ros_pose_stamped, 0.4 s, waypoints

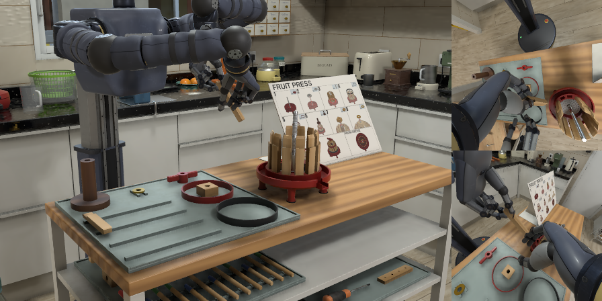R 556 -126 257, -46 0 -89, 3 100 -2, 30, tips 14 25 124, 23 69 125, 7 69 125, -10 41 64, -22 40 58. L 478 -53 293, 64 9 -76, 74 20 64, 3, tips 15 -38 125, 22 -56 123, 4 -56 121, -10 -40 66, -21 -39 59. Base. Camera 1328 -1183 499, -57 78 -27, 81 59 0
right_pose: {position: {x: 0.5558, y: -0.1258, z: 0.2570}, orientation: {x: -0.018, y: -0.972, z: 0.004, w: 0.236}}
right_gripper: {position: 0.0297}
right_thumb: {thumb_x: 0.0145, thumb_y: 0.0246, thumb_z: 0.1242}
right_index: {index_x: 0.0231, index_y: 0.0694, index_z: 0.1254}
right_middle: {middle_x: 0.0065, middle_y: 0.0692, middle_z: 0.1253}
right_ring: {ring_x: -0.0102, ring_y: 0.0405, ring_z: 0.0643}
right_little: {little_x: -0.0219, little_y: 0.0396, little_z: 0.0576}
left_pose: {position: {x: 0.4783, y: -0.0531, z: 0.2933}, orientation: {x: 0.580, y: 0.739, z: 0.248, w: 0.237}}
left_gripper: {position: 0.0033}
left_thumb: {thumb_x: 0.0152, thumb_y: -0.0380, thumb_z: 0.1248}
left_index: {index_x: 0.0220, index_y: -0.0564, index_z: 0.1230}
left_middle: {middle_x: 0.0041, middle_y: -0.0564, middle_z: 0.1210}
left_ring: {ring_x: -0.0101, ring_y: -0.0403, ring_z: 0.0657}
left_little: {little_x: -0.0209, little_y: -0.0389, little_z: 0.0593}
base: {forward: 0.0000, left: 0.0000, turn_left: 0.000}

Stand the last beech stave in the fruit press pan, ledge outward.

right_pose: {position: {x: 0.5624, y: -0.2289, z: 0.2217}, orientation: {x: -0.054, y: -0.989, z: 0.008, w: 0.140}}
right_gripper: {position: 0.0299}
right_thumb: {thumb_x: 0.0145, thumb_y: 0.0247, thumb_z: 0.1242}
right_index: {index_x: 0.0230, index_y: 0.0695, index_z: 0.1254}
right_middle: {middle_x: 0.0065, middle_y: 0.0693, middle_z: 0.1253}
right_ring: {ring_x: -0.0102, ring_y: 0.0407, ring_z: 0.0657}
right_little: {little_x: -0.0217, little_y: 0.0396, little_z: 0.0588}
left_pose: {position: {x: 0.4950, y: -0.0423, z: 0.2999}, orientation: {x: 0.363, y: 0.872, z: 0.244, w: 0.219}}
left_gripper: {position: 0.0000}
left_thumb: {thumb_x: 0.0148, thumb_y: -0.0507, thumb_z: 0.1207}
left_index: {index_x: 0.0214, index_y: -0.0513, index_z: 0.1200}
left_middle: {middle_x: 0.0043, middle_y: -0.0525, middle_z: 0.1184}
left_ring: {ring_x: -0.0102, ring_y: -0.0404, ring_z: 0.0655}
left_little: {little_x: -0.0205, little_y: -0.0388, little_z: 0.0594}
